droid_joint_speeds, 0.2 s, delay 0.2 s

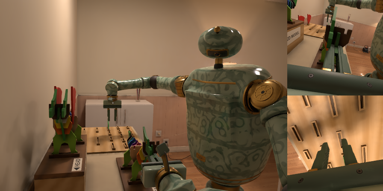R joints 82 92 -77 92 -120 101 -111, 392 -579 110, -1 1 -100, 98 -17 -1, 29. L joints 37 41 -28 91 -72 93 -110, 461 142 160, -17 -99 1, -99 17 0, 6. Torso joints 261. Base. Camera 745 693 428, -40 -91 -12, -92 40 4

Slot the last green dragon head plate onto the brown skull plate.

[-0.14, -0.22, 0.00, -1.05, 0.17, -0.15, -0.79, 0.74, 0.00, 0.00, 0.00, 0.00, 0.00, 0.00, 0.00, 1.00, 0.000, 0.000, 0.000, 0.00]
